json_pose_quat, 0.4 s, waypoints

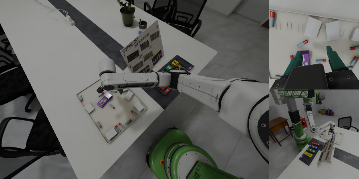R 761 73 100, -1 0 -100, -95 -30 1, 68. Base. Head -42 65. Camera 487 154 658, 31 -28 -91, -67 -74 0
{"arm": {"position": [0.761, 0.073, 0.100], "rotation": [0.004, 0.806, -0.592, -0.002], "gripper": 0.068}, "base": [0.000, 0.000, 0.000], "head": [-0.733, 1.136]}

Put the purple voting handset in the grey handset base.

{"arm": {"position": [0.799, 0.143, 0.077], "rotation": [0.000, 0.769, -0.639, 0.002]}, "head": [-0.733, 1.134]}
